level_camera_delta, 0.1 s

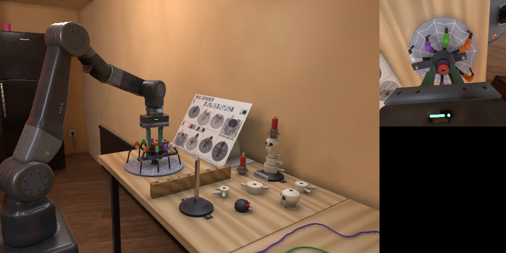R -140 329 1141, 0 100 0, -90 0 -43, 36. Base. Camera 427, 0 22 98, 100 -2 0

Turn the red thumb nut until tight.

R500500500500448500500 B500500500
